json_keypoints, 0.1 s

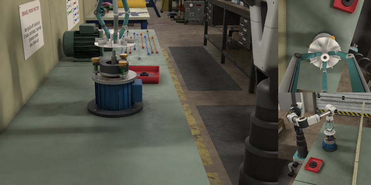R 496 -159 260, 0 0 -100, -94 34 0, 23, tips 0 -17 199, 16 10 199, -16 9 199. Base. Camera 429 1027 466, -1 -95 -32, -100 1 -1
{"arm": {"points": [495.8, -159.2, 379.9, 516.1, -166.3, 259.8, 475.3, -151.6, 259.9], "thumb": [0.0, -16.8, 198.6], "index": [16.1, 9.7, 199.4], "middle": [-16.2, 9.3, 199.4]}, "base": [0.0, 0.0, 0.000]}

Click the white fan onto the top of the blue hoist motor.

{"arm": {"points": [499.9, -170.1, 364.6, 513.6, -175.4, 244.6, 486.4, -165.6, 244.6], "thumb": [0.0, 3.8, 191.3], "index": [-12.5, -5.6, 186.5], "middle": [12.8, -4.7, 186.4]}, "base": [0.0, 0.2, 0.000]}
